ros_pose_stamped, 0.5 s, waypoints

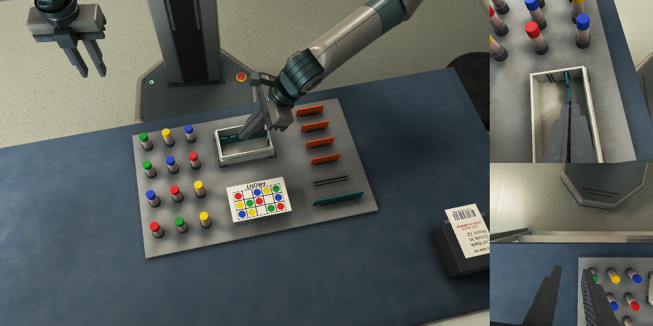R 464 -148 1054, 0 0 -100, 0 100 0, 28. L 533 181 852, 8 -50 -86, -99 -15 0, 1. Base. Camera 1053 152 1791, -42 2 -91, 6 100 0
right_pose: {position: {x: 0.4638, y: -0.1481, z: 1.0536}, orientation: {x: 0.000, y: -1.000, z: 0.000, w: 0.001}}
right_gripper: {position: 0.0283}
left_pose: {position: {x: 0.5331, y: 0.1806, z: 0.8516}, orientation: {x: 0.730, y: -0.631, z: 0.198, w: 0.170}}
left_gripper: {position: 0.0011}
base: {forward: 0.0000, left: 0.0000, turn_left: 0.000}

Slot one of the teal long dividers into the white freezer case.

right_pose: {position: {x: 0.4634, y: -0.1482, z: 1.0538}, orientation: {x: 0.000, y: -1.000, z: 0.000, w: 0.001}}
left_pose: {position: {x: 0.5331, y: 0.1807, z: 0.8501}, orientation: {x: 0.730, y: -0.632, z: 0.201, w: 0.166}}
left_gripper: {position: 0.0171}
